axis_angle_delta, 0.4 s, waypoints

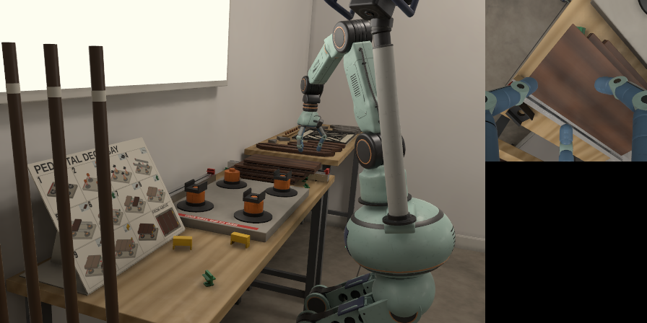R 260 -317 166, 0 -1 -100, 98 18 0, 76, tips 0 -46 146, 40 23 146, -40 23 146. Base. Camera -104 1478 499, 33 -92 -22, -94 -35 5

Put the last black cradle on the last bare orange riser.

position: -1.3 -16.5 -1.7; rotation: -0.01 -0.02 -1.00 24.8; thumb: 0.0 0.0 0.0; index: 0.0 0.1 0.0; middle: 0.0 0.0 0.0
base: 0.0 0.0 0.0
